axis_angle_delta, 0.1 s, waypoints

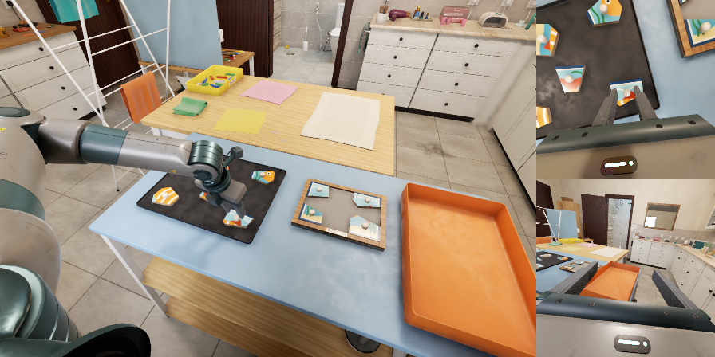R 339 -449 272, 93 36 -7, 36 -93 -3, 128. L 526 340 51, 30 -1 -96, -5 -100 0, 38. Base. Head 26 43. Camera 127 37 637, 66 32 -68, 44 -90 0

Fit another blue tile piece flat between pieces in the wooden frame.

right position: 0.0 0.0 0.0; rotation: 0.18 -0.98 0.04 0.1
left position: -0.1 0.1 -1.0; rotation: -0.14 -0.38 -0.92 0.3
base: 0.0 0.0 0.0
head: -0.1 0.0
